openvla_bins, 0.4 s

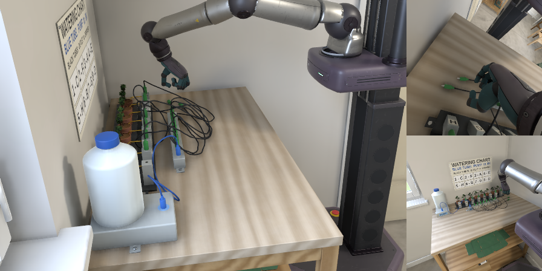R -113 -173 1610, -22 82 53, 98 20 10, 11, tips 18 28 106, 18 65 107, 7 43 75, -10 40 67, -21 39 60. Base. Camera 1493, -5 -90 -44

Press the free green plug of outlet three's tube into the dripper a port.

140 149 142 165 89 107 30 128 128 128 128 128 128 128 128 128 128 128 128 128 128 128 128 128 128
